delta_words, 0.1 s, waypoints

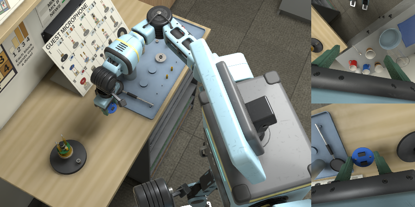R -175 1303 724, 0 100 2, -48 1 -87, 51. L -2 1009 222, 0 100 0, 24 0 -97, 110. Base. Camera 1464, 1 87 49, 100 -1 0

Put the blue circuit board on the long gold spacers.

R left 63 up 29 near 62 ccw 1 close 10 L up 1 away 1 tipaway 0 B500500500
